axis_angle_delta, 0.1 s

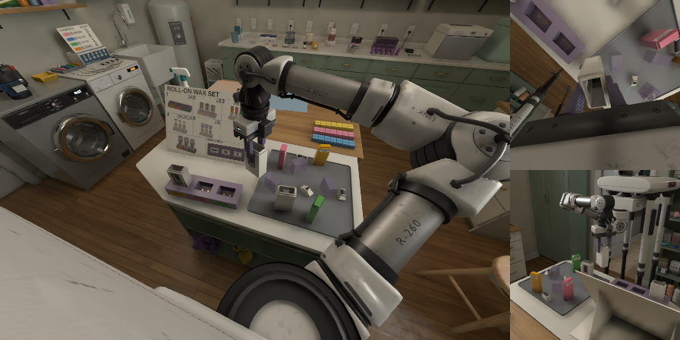R 603 166 227, 0 -1 -100, 92 -38 1, 38. Base. Camera 244 29 564, 63 24 -74, 36 -93 0

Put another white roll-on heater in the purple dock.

position: -2.6 5.8 -0.1; rotation: 0.00 0.00 1.00 9.3; gripper: 2.6
base: 0.0 0.0 0.0
